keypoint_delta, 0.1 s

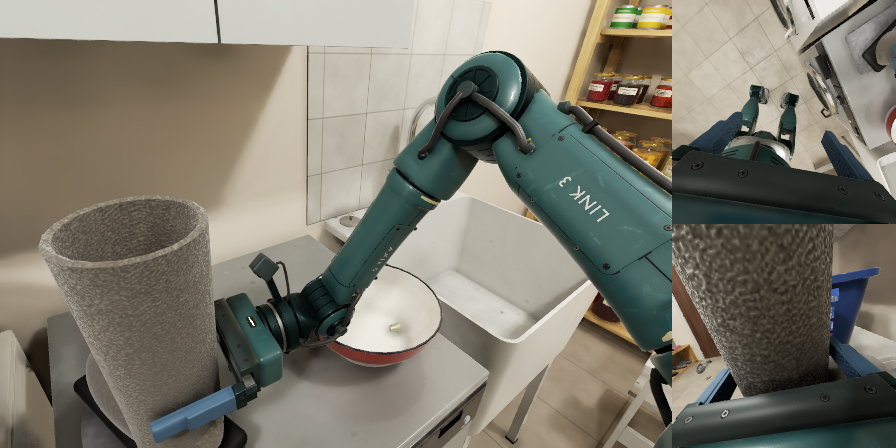R -174 319 250, -84 1 -55, -55 -5 83, 110. L 4 138 -64, 0 100 0, 14 0 99, 110. Camera 1350, 2 47 88, 100 -4 0

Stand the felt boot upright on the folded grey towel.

R507500504 L500500500
